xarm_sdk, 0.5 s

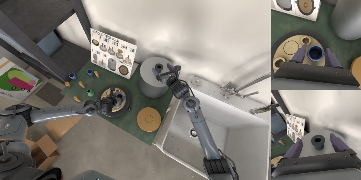R 656 5 285, 74 60 -32, 63 -78 0, 94. L 447 228 102, 64 -3 -77, -5 -100 0, 64. Base. Head 20 66. Camera 216 20 860, 38 14 -91, 34 -94 0
right.set_servo_cartesian([655.5, 5.3, 285.3, -179.4, -71.3, 38.4])
right.set_gripper_position(850)
left.set_servo_cartesian([447.5, 228.1, 102.1, -179.9, -39.8, -2.6])
left.set_gripper_position(579)
base.move(0.0, 0.0, 0.0)
head.move(19.9, 66.0)

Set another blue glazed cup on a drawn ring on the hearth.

left.set_servo_cartesian([438.5, 267.6, 158.1, -180.0, -39.8, -2.1])
left.set_gripper_position(615)
base.move(0.0, 0.1, 0.0)
head.move(19.8, 66.0)
